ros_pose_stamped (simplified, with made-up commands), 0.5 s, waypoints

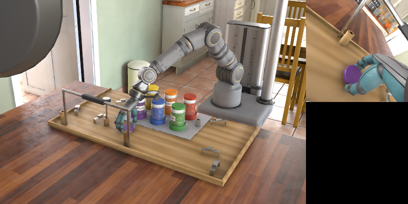R 566 -228 26, 0 0 -100, 94 -35 -1, 47, tips 13 12 105, 20 73 106, 5 72 105. Base. Camera 1581 474 705, -78 -46 -42, -51 86 2
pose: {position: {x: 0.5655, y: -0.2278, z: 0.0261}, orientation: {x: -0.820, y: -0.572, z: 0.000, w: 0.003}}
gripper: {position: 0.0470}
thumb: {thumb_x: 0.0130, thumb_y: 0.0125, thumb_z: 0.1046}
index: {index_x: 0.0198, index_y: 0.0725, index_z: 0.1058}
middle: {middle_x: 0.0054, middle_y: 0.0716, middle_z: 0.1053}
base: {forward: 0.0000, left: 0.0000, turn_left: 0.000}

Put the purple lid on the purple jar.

pose: {position: {x: 0.5411, y: -0.2325, z: 0.1092}, orientation: {x: -0.818, y: -0.575, z: 0.000, w: 0.002}}
gripper: {position: 0.0320}
thumb: {thumb_x: 0.0139, thumb_y: 0.0299, thumb_z: 0.1016}
index: {index_x: 0.0190, index_y: 0.0637, index_z: 0.1057}
middle: {middle_x: 0.0055, middle_y: 0.0607, middle_z: 0.1041}
base: {forward: 0.0000, left: 0.0001, turn_left: 0.000}
